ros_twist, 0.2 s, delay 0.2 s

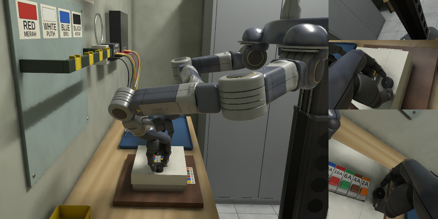R 467 49 101, 0 -1 -100, 98 -20 0, 18, tips 15 24 125, 15 69 126, 7 44 66, -10 42 59, -22 41 54. L 471 219 100, -1 0 -100, 71 71 0, 15, tips 15 -27 124, 15 -68 126, 7 -45 63, -10 -43 56, -22 -42 51. Base. Camera 468 980 483, -1 -96 -26, -100 1 2

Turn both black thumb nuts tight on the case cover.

right_twist: {linear: {x: 0.000, y: 0.000, z: 0.059}, angular: {x: -0.02, y: 0.00, z: 0.28}}
right_gripper: {position: 0.019}
right_thumb: {thumb_x: 0.000, thumb_y: 0.000, thumb_z: 0.000}
right_index: {index_x: 0.000, index_y: 0.000, index_z: 0.000}
right_middle: {middle_x: -0.003, middle_y: 0.000, middle_z: 0.011}
right_ring: {ring_x: 0.000, ring_y: 0.002, ring_z: 0.005}
right_little: {little_x: -0.001, little_y: 0.000, little_z: 0.007}
left_twist: {linear: {x: 0.000, y: 0.001, z: 0.060}, angular: {x: 0.00, y: 0.01, z: 0.30}}
left_gripper: {position: 0.017}
left_thumb: {thumb_x: 0.000, thumb_y: 0.007, thumb_z: 0.005}
left_index: {index_x: 0.000, index_y: -0.006, index_z: 0.000}
left_middle: {middle_x: 0.000, middle_y: 0.001, middle_z: 0.023}
left_ring: {ring_x: 0.003, ring_y: 0.006, ring_z: 0.016}
left_little: {little_x: 0.002, little_y: 0.008, little_z: 0.013}
cmd_vel: {linear: {x: 0.000, y: 0.000}, angular: {z: 0.00}}
